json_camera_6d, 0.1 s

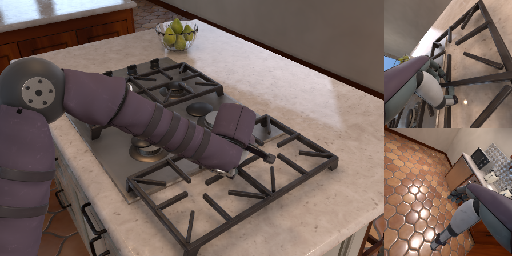R 169 332 230, 2 83 55, 98 10 -19, 114, tips 15 -24 137, 21 109 141, 4 109 141, -13 110 136, -28 111 118. L 107 110 936, -17 75 64, -46 51 -72, 3, tips 21 -29 122, 15 -58 129, 7 -38 66, -9 -36 58, -23 -36 51. Camera 635, -2 -83 -55
{"right": {"position": [0.169, 0.332, 0.230], "rotation": [0.208, -0.543, 0.814, 0.978, 0.096, -0.185], "gripper": 0.114, "thumb": [0.015, -0.024, 0.137], "index": [0.021, 0.109, 0.141], "middle": [0.004, 0.109, 0.141], "ring": [-0.013, 0.110, 0.136], "little": [-0.028, 0.111, 0.118]}, "left": {"position": [0.107, 0.110, 0.936], "rotation": [0.870, 0.421, -0.256, -0.461, 0.512, -0.725], "gripper": 0.003, "thumb": [0.021, -0.029, 0.122], "index": [0.015, -0.058, 0.129], "middle": [0.007, -0.038, 0.066], "ring": [-0.009, -0.036, 0.058], "little": [-0.023, -0.036, 0.051]}}

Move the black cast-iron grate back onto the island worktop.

{"right": {"position": [0.169, 0.332, 0.229], "rotation": [0.208, -0.544, 0.813, 0.978, 0.096, -0.186], "gripper": 0.114, "thumb": [0.015, -0.024, 0.137], "index": [0.021, 0.109, 0.141], "middle": [0.004, 0.109, 0.141], "ring": [-0.013, 0.110, 0.136], "little": [-0.028, 0.111, 0.118]}, "left": {"position": [0.106, 0.114, 0.937], "rotation": [0.869, 0.426, -0.253, -0.462, 0.514, -0.723], "gripper": 0.000, "thumb": [0.021, -0.032, 0.121], "index": [0.016, -0.054, 0.127], "middle": [0.007, -0.038, 0.066], "ring": [-0.009, -0.036, 0.057], "little": [-0.023, -0.036, 0.051]}}
